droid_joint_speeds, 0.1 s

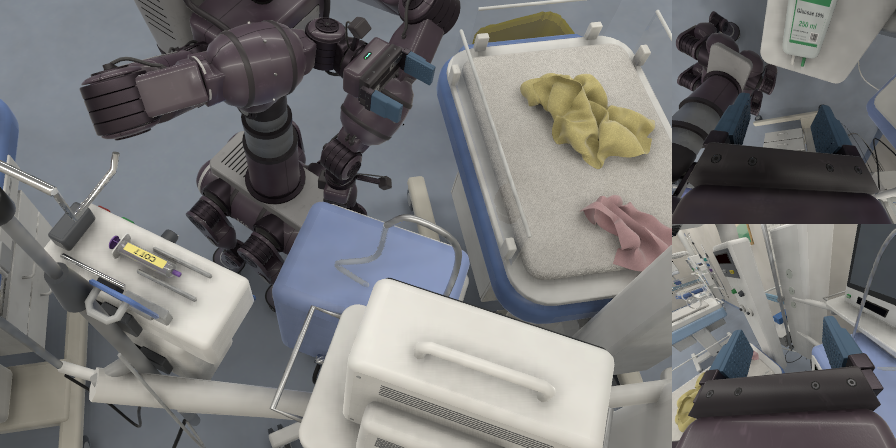R joints 145 76 -108 130 -140 68 -79, 534 -162 730, 100 1 0, 1 -100 0, 87. L joints 119 10 -108 98 -66 50 -62, 402 -165 255, -1 0 -100, 36 -93 -1, 76. Torso joints 297. Camera 829 -775 1507, -28 39 -88, 80 60 1

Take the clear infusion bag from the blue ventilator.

[0.08, 0.05, 0.02, -0.04, 0.08, -0.03, -0.10, 0.07, -0.40, -0.38, -0.02, -0.40, -0.37, 0.01, 0.27, 0.19, -0.034]
